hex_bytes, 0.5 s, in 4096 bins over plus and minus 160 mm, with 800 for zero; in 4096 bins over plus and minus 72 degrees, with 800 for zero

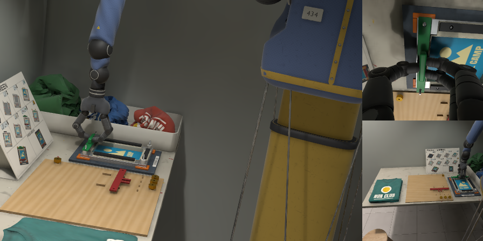R -238 749 2109, 0 100 -3, 100 0 -8, 8, tips 0 -17 158, 15 14 159, -15 14 159. Camera 803, 4 28 96, 99 -15 0

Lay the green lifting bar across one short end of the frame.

7F97FF7ED800800800EC5800760846800886834800884836
